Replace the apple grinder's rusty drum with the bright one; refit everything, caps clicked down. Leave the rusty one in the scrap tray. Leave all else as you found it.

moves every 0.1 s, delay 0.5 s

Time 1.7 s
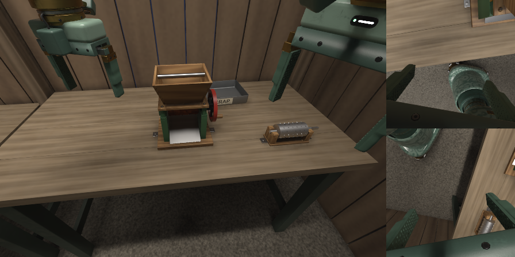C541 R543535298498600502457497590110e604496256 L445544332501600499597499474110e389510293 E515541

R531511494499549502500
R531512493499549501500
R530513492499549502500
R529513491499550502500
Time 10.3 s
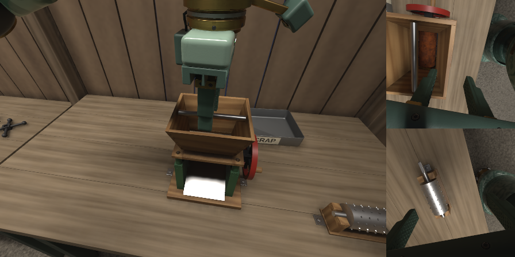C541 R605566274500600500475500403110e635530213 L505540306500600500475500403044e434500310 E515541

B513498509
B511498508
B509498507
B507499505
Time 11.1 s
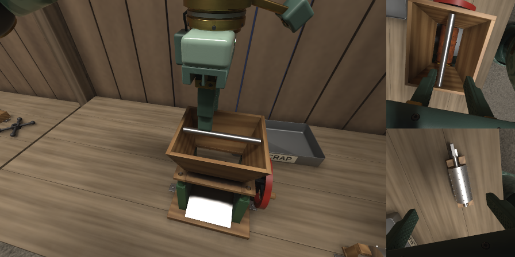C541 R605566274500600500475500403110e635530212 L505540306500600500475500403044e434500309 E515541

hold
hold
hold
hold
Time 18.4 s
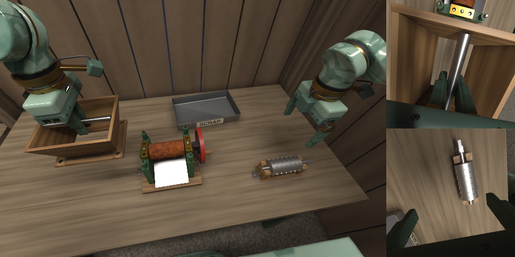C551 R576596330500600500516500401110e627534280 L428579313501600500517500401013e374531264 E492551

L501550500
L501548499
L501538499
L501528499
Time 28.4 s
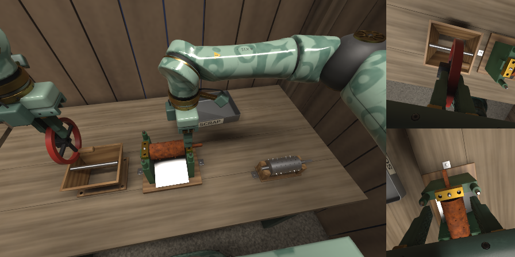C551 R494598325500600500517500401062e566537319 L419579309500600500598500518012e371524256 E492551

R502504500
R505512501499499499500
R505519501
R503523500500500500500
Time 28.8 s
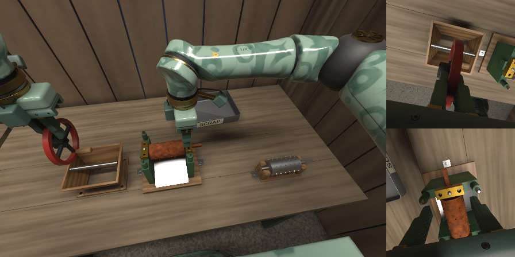C551 R494598325500600500517500401062e566537319 L419579309500600500598500518012e371524256 E492551

R501523500
R500519500
R500511500
hold
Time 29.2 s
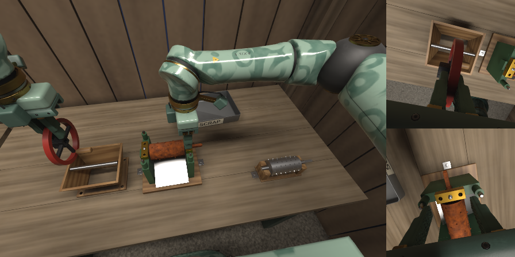C551 R495603325501600499518499402062e566539319 L419579309500600500598500518012e371524256 E492551

hold
R500500500500500500460
R500500500500500500460
R500500501501500500460
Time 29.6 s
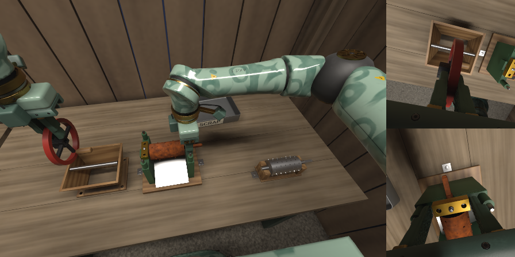C551 R495611325501600499518499402062e566545318 L419579309500600500598500518012e371524256 E492551

R500500501501500500490
R500499501500500500490
R500493501500500500490
R500484501
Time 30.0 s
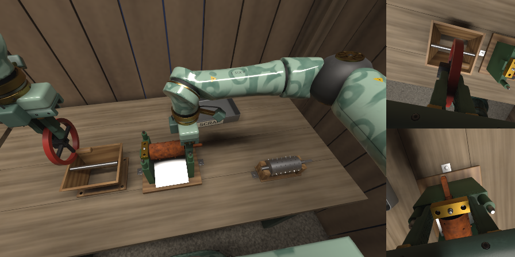C551 R495611325501600499517499402056e566545318 L419579309500600500598500518012e371524256 E492551

R501472500
R505468499
R518472502
R533481505500500500500
R545490507 L501499500500500501500
R551498508500500500500
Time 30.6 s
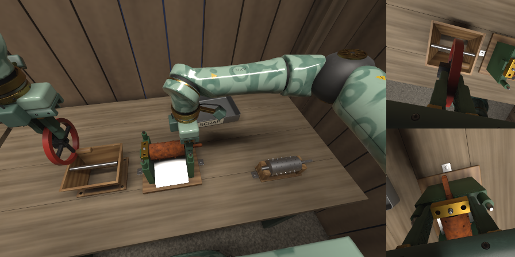C551 R495607325501600499517499402056e566541318 L419579309500600500598500518012e371524256 E492551

R552504508
R549510507500500500500
R537525506
R525540504
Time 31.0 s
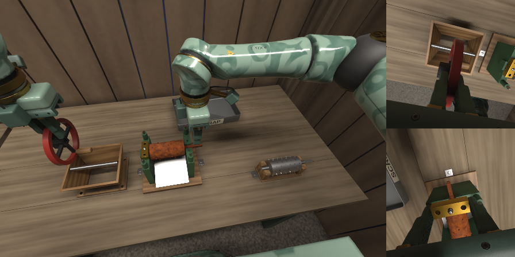C551 R506597327500600500517500402056e580535316 L419579309500600500598500518012e371524256 E492551

R512549502
R503551501
R499552500
R499551500e492526500
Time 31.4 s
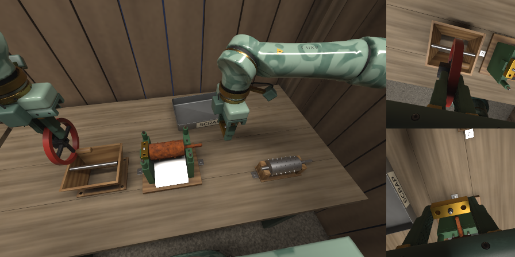C551 R527600331500600500517500402056e597538309 L419579309499600500598501518012e371524256 E492551

R499543500e493521499
R499533500501501501500e494517498
R499523499
R500515499
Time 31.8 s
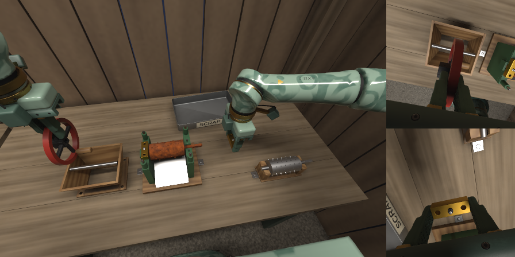C551 R532622332501600499518499402056e597550308 L419579309499600500598501518012e371523256 E492551

R500507500
hold
hold
R500502500500500500513
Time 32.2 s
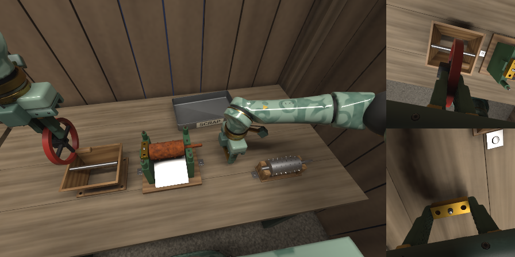C551 R532640331500600500517500401056e594558307 L419579309499600500598501518012e371523256 E492551

hold
hold
hold
hold
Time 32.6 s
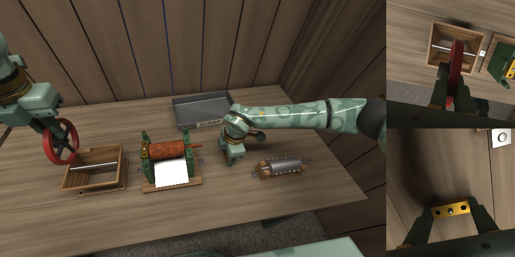C551 R532643332500600499517499401056e594559307 L419579309499600500598501518012e371523257 E492551

hold
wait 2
R499498500
R499488500
R500474499
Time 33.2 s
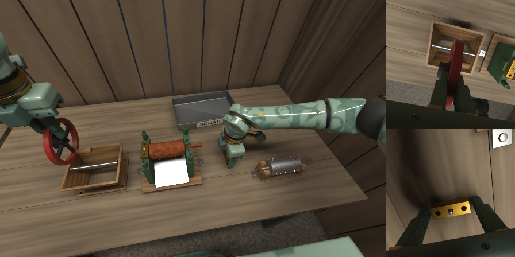C551 R532643331500600499517499401069e593559307 L419579309499600500598501518012e371523256 E492551

R501459499
R501449499
R501445499
R500444499
R494446497
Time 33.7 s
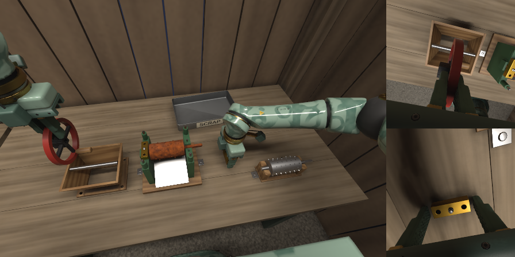C551 R532640331500600499517499401069e595556307 L419579309499600500598501518012e371523256 E492551

R486450496500499499493
R470463494e476479514
R455479493e463488518
R448491491e455497518
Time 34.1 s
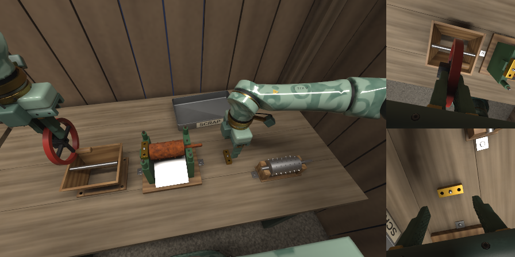C551 R532617331500600500517500401069e599544308 L419579309499600500598501518012e371523256 E492551

R446498491e450502516
R446501490
R445501490
R446501491
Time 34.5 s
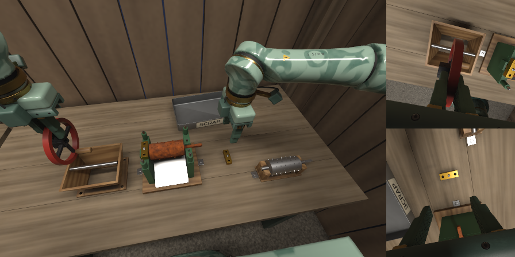C551 R522599330501600500517500402062e589535313 L419579309499600500598501518012e371523256 E492551

R446501491
R446501491
R447501491500500501500
R456501492
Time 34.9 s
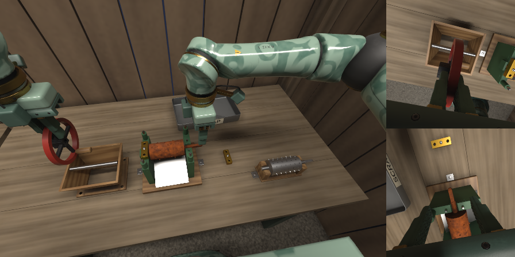C551 R498597325501600500517500402062e566536319 L419579309499600500598501518012e371523256 E492551

R469500495
R485500498
R496500499
hold
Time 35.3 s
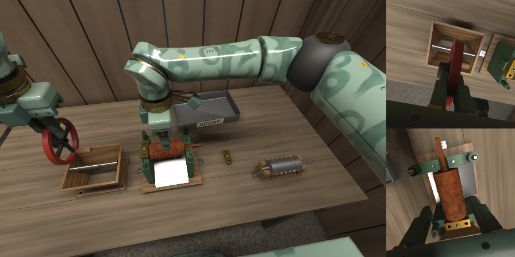C551 R474598321501600500517499402062e542537317 L419579309499600500598501518012e371523256 E492551

hold
R501508501500501500500
R501516501501501500500
R501521500
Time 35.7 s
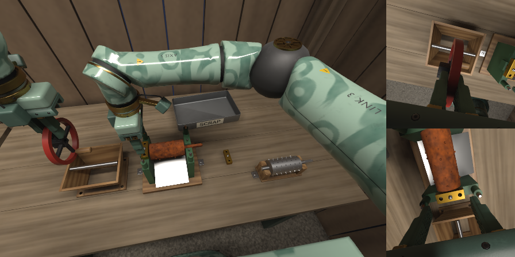C551 R463598319501600500517499402062e534538315 L419579309499600500598501518012e371523256 E492551

R500522500
R500519500
R500514499
R501508499
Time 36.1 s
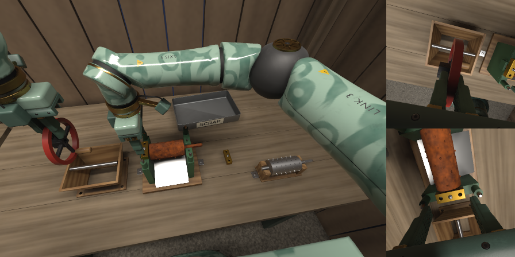C551 R463601320501600500517500401062e534540315 L419579309499600500598501518012e371523256 E492551

hold
hold
R500499500500500500460
R500499500500500500460
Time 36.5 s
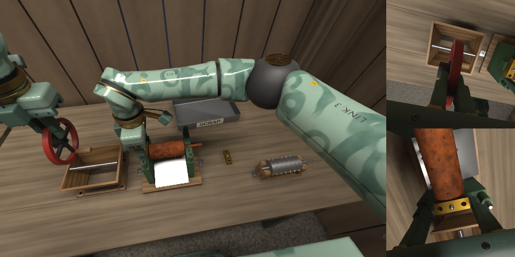C551 R463610320501600501517500401062e534545314 L419579309499600500598501518012e371523256 E492551

R500499501500500500460
R500499501500500500490
R500498501500500500490
R500492501500500500490
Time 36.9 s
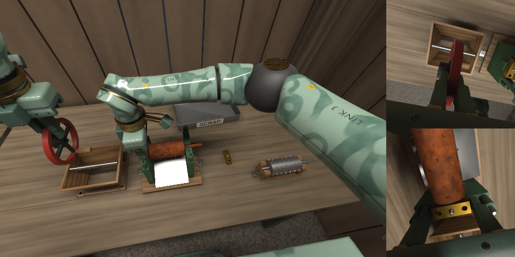C551 R463611320501600501517500401062e534546314 L419579309499600500598501518012e371523256 E492551

R500484501
R501475500
R504469500
R517472502
R533481504
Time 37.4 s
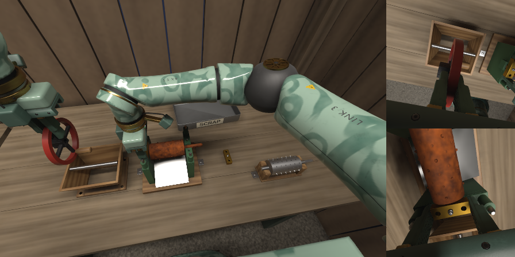C551 R463611320501600500517500401056e534545314 L419579309499600500598501518012e371523256 E492551

R545490507
R551496508500500500500
R553499508
R553500508
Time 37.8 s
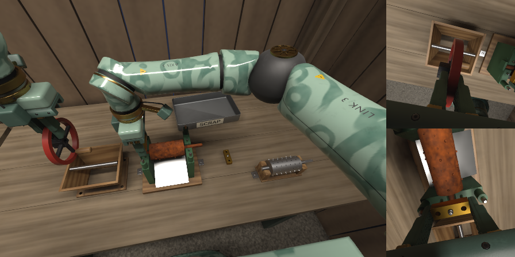C551 R465600320501600500517500401056e538538316 L419579309499600500598501518012e371523256 E492551

R553500508
R553501508
R553505508
R550512508500500500500
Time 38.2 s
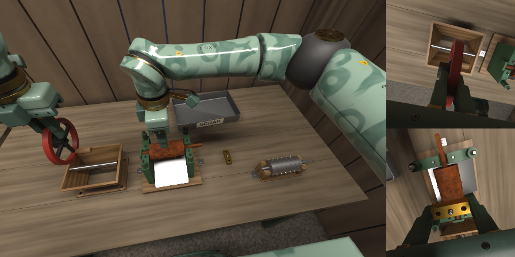C551 R484596323500600501517501401056e559536319 L419579309499600500598501518012e371523256 E492551

R538526506
R524541504
R511549502
R503551501
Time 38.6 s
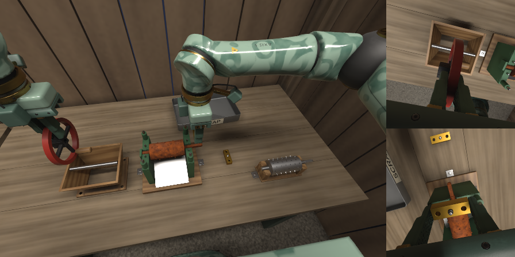C551 R508596327500600500517500401056e581535316 L419579309499600500598501518012e371523256 E492551

R500552500
R500551499
R500543499
R499532500
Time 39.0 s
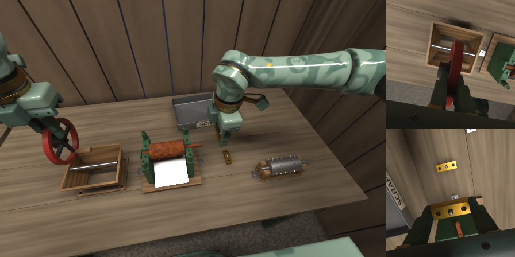C551 R522611330500600500517500401056e591544312 L419579309499600500598501518012e371523256 E492551

R499522500
R499515499
R500507499
R501502499500501500500
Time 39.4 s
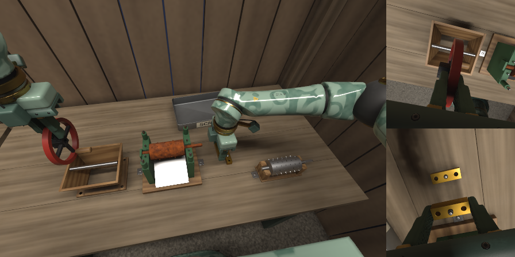C551 R523634330501600500517500401056e588557310 L419579309499600500598501518012e371523256 E492551

hold
hold
R500501500500500500513
hold
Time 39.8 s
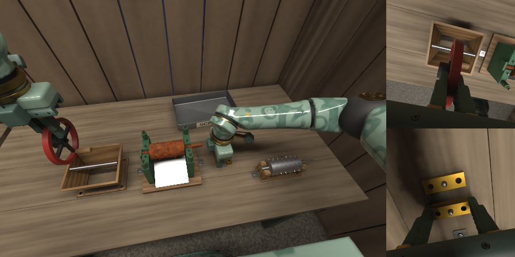C551 R522643330500600500517500401056e586561310 L419579309499600500598501518012e371523256 E492551

hold
hold
R501494499e501493502
R501484499
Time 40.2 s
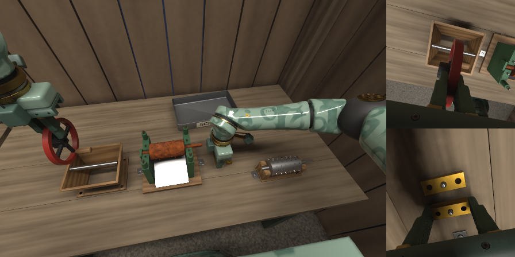C551 R522643330500600500516500401059e586561310 L419579309499600500598501518012e371523256 E492551

R500470499
R500457499
R500450499
R501449500
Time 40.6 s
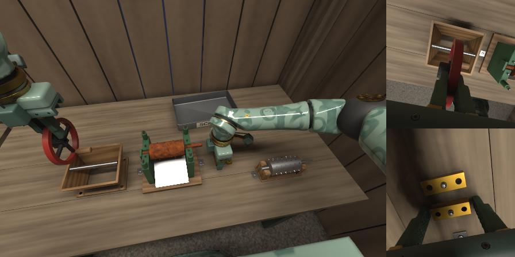C551 R522642330500600500516500401069e586560310 L419579309499600500598501518012e371523256 E492551

R499448499
R496448498
R486455497
R471465495
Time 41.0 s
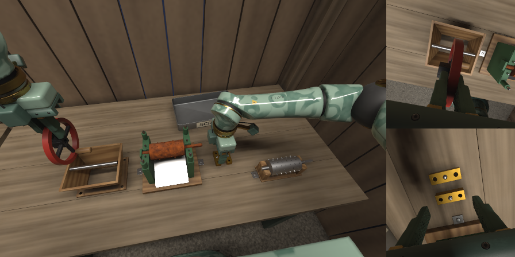C551 R522625330500600500516500401069e590551311 L419579309499600500598501518012e371523256 E492551

R459477493500500499508
R453490492
R450498491 L500499499
R449501490
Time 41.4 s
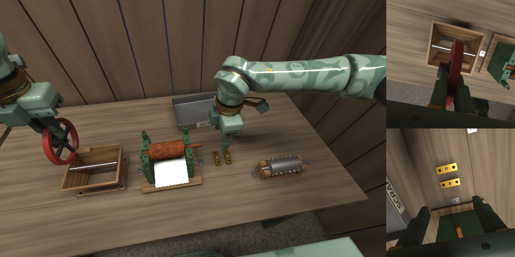C551 R519603329500600500516500401069e589539313 L419579309499600500598501518012e371523256 E492551

R451506491
R456514493
R468525495
R484536498
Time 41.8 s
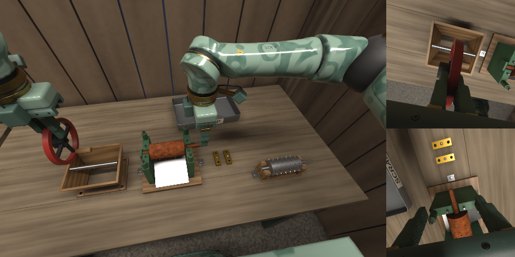C551 R499597326501600500516500401077e571537318 L419579309499600500598501518012e371523256 E492551

R495537499
R500528500
R501517500
hold
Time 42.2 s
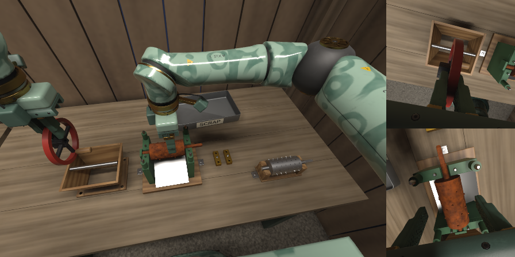C551 R481603323501600500516500401077e552541318 L419579309499600500598501518012e371523256 E492551

hold
hold
R500500500500500500460
R500500499500500500460
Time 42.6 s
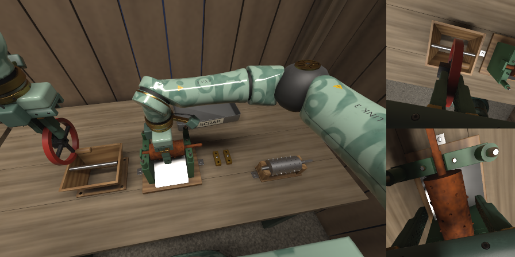C551 R479616323501600500516500401077e550549317 L419579309499600500598501518012e371523256 E492551

R500499499500500500460
R500499501500500500490
R500499501500500501490
R500499501500500501490
hold
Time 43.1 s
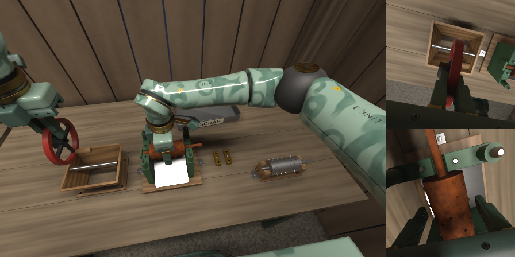C551 R479617322501600500516500401057e550549317 L419579309499600500598501518012e371523256 E492551

hold
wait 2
R500490501
R500480501
R500466501501500500500
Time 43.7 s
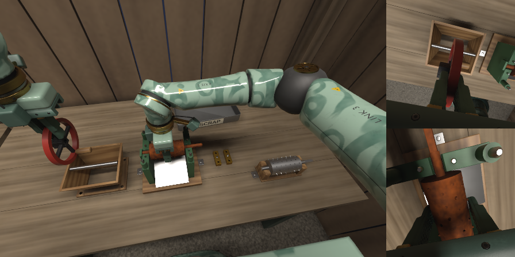C551 R479617322501600500516500401056e550550317 L419579309499600500598501518012e371523256 E492551

R501456501
R505456508501499500500
R510464520502499500500
R516479534503500501500
R520492544504500501500
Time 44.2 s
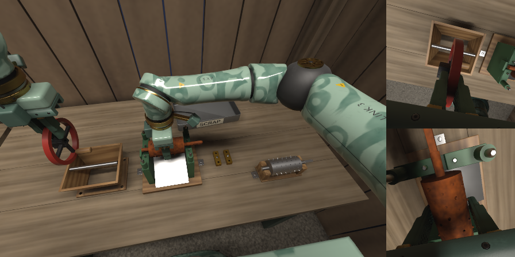C551 R479609323500600500516500401056e551545318 L419579309499600500598501518012e371523256 E492551

R523497548504499501500
R523497548505499501500
R522498547505499501500
R522498548505500501500
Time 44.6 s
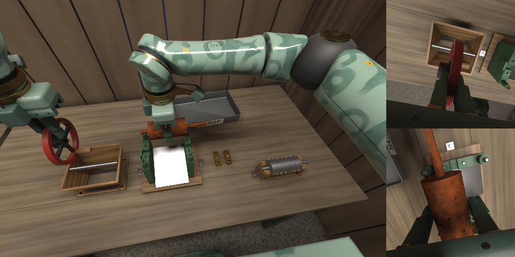C551 R483594332500600503517503402056e555535319 L419579309499600500598501518012e371523256 E492551

R522499548505500501500
R522501548506499501500
R521510545506499501500
R519521539507499501500
